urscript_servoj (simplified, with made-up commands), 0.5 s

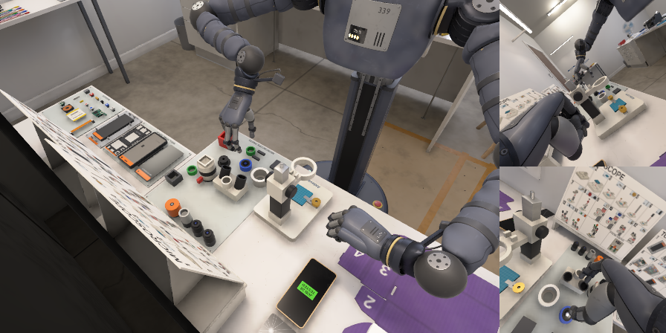R joints 58 60 -75 131 36 -72 79, 470 -177 152, 0 16 -99, 100 -3 -1, 54, tips 15 12 125, 24 81 126, 6 81 125, -10 40 66, -21 39 60. L joints 60 36 -62 55 132 -86 -95, 571 167 147, -11 -49 -87, 18 85 -50, 0, tips 21 -44 80, 18 -47 124, 6 -44 74, -10 -40 66, -22 -39 60. Torso joints 741. Base. Camera 942 232 754, -50 -42 -75, -59 80 -5
right: servoj([1.0139, 1.0497, -1.3021, 2.2935, 0.6329, -1.2577, 1.3820])
right: rq_move(111)
right: set_thumb([0.015, 0.012, 0.125])
right: set_index([0.024, 0.081, 0.126])
right: set_middle([0.006, 0.081, 0.125])
right: set_ring([-0.010, 0.040, 0.066])
right: set_little([-0.021, 0.039, 0.060])
left: servoj([1.0476, 0.6306, -1.0770, 0.9598, 2.3124, -1.4940, -1.6595])
left: rq_move(255)
left: set_thumb([0.021, -0.044, 0.080])
left: set_index([0.018, -0.047, 0.124])
left: set_middle([0.006, -0.044, 0.074])
left: set_ring([-0.010, -0.040, 0.066])
left: set_little([-0.022, -0.039, 0.060])
set_torso([0.741])
set_base([0.000, 0.000, 0.0000])

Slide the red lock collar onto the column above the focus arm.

right: servoj([0.8101, 1.4575, -1.3404, 2.3040, 0.5622, -0.7738, 1.2639])
right: set_middle([0.006, 0.082, 0.125])
left: set_thumb([0.022, -0.045, 0.081])
left: set_index([0.017, -0.048, 0.125])
left: set_middle([0.006, -0.043, 0.074])
set_base([0.000, 0.000, -0.0001])
